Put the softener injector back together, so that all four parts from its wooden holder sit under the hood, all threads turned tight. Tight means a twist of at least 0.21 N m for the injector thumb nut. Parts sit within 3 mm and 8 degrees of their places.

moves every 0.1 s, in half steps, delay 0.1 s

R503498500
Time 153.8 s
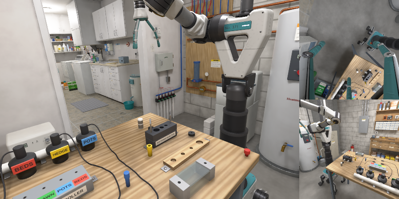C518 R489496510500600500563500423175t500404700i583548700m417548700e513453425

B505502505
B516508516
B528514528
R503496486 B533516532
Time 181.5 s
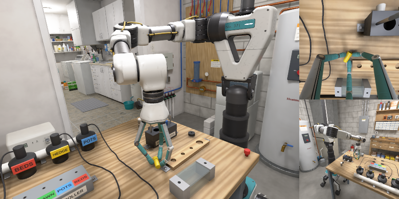C518 R500584361500600500598500517022t500483699i515509699m485509699e476484442

Rt500509497i492494497
Rt500509497i496493498m503496499
Ri498493499m501495500
Rt500508498i498492499
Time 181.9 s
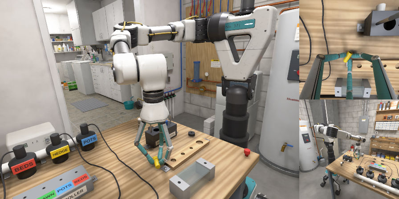C518 R500584361500600500598500517015t500484699i510509698m490508698e476484442

hold
hold
Ri498492498m500494499
hold
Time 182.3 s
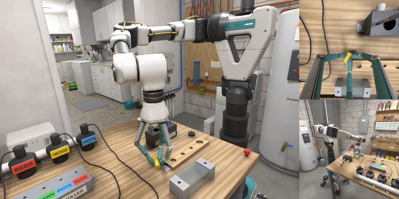C518 R500584361500600500598500517015t500483699i511508698m490507698e476484442

Ri499493499m499495500
R501500502
Ri500493499m498495500
Rt500508498m497495500
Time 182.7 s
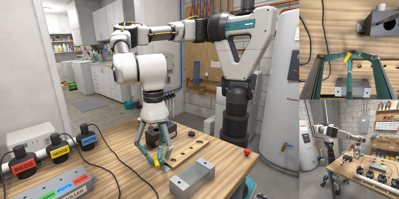C518 R500584361500600499598500517016t500483699i511507699m490507698e475484442

Rt500507498i500494499
Rm497496500
Ri501495499
Ri500494499
R501492502500496500500t500509497m499495499
R498476504500488500500i499492498m499494499
R495468507500466500500
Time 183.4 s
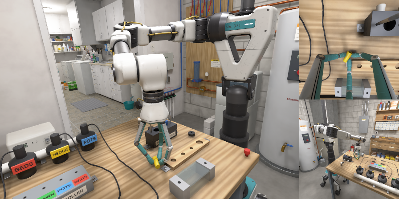C518 R500584361500600500598500518016t500483699i511508698m490507698e475484442

R492466512500434500500
R490478516501406502500i499493499
R488486516501388502500
R486494518501384502500
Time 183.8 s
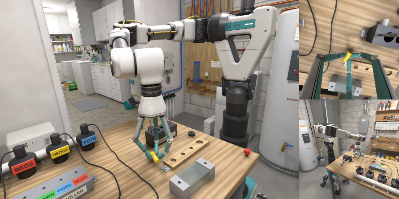C518 R498580363500600500589500545016t500483699i511507698m489506698e474482445

R486500518500382500500
R487512519500402500500e493506519
R491528514500436500500
R497532508
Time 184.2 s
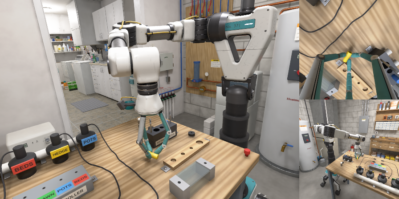C518 R495580365500600500546500589016t500483699i511507698m489506698e473483448

hold
R501510502t500505499i500496500m499497500
Rt500501500i500500501m500500501
Rt500499500i501500500m499500500
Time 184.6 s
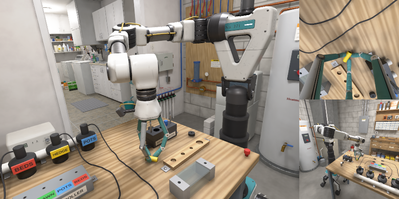C518 R495584366500600500534500594016t500482699i511507698m490506698e473484448

Rt500498500i502501500m498501500
Rt500498500m497501500
Rt500498500i503501500m496501500
Rt500492500i509505500m490505501
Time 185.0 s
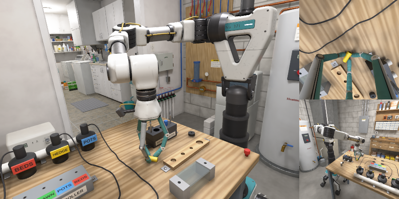C518 R494584367500600500534500594021t500480700i513509699m488508698e473484449

Rt500491500i512506500m489506501
Rm491505501
Ri505502501m495503501
hold
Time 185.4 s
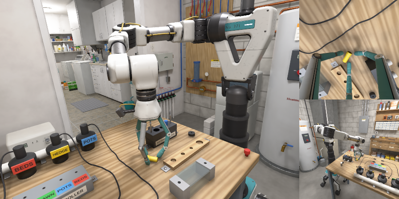C518 R494584367500600500534500594044t500471700i524514699m476514699e473484449

hold
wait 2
R503480500
R503464500499496498500
R500456500495476488500
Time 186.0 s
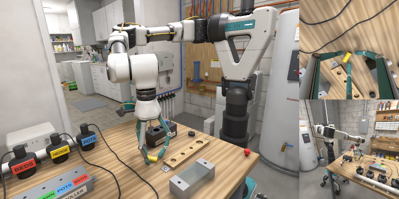C518 R494582366500600500534500594046t500470700i525515700m475514700e473483449

R498462501489454478500
R493472504481430469500
R491480505473418463500
R490486504466410461500m499500500
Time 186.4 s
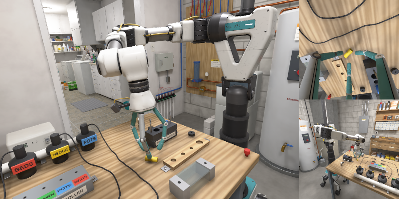C518 R495577366515599494504505600046t500470700i525515700m475514700e471486457

R490488504458410462500
R490490504453410464500
R490490504447412467500t500503500i497498500m503499500
R490492504441414469500t500505500i495497500m505498500
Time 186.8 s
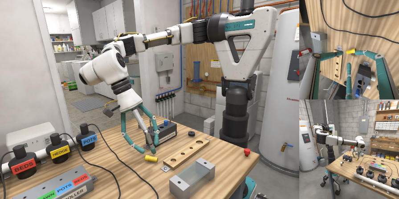C518 R494575366540590485460532586045t500471700i525514700m475514700e470496465

R489492502434418470500t500505500i495497500
R486494502428422473500t500501500i498499500m502499500
R486496502428430476500t500506499i493496498m507496498
R486508502440446481500t500502500i499499500m502499500
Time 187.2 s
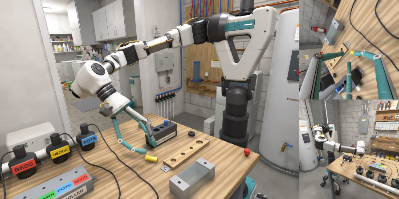C518 R493574366560577478440561551035t500475700i520512700m479512699e472504468

R490518501460466488500t500504499i496497499m504497499
R497518500479482494500t500499501i503502501m498501501
R500510500
hold
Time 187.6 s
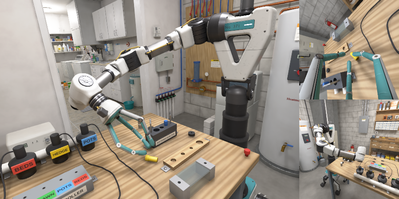C518 R492575366570567475437574524029t500478699i518510699m482510699e474512467

hold
hold
R502516496500494500500
R499534493500488500500
R499546493500486500500
